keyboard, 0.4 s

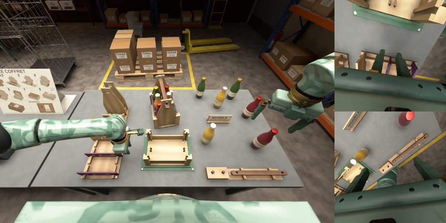R 377 383 253, 0 100 -1, 88 0 -48, 110. L -192 603 246, 1 100 1, 0 1 -100, 28. Base. Head 0 52. Camera 692, 0 78 62, 100 0 0

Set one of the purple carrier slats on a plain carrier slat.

L> a90 f2 s10
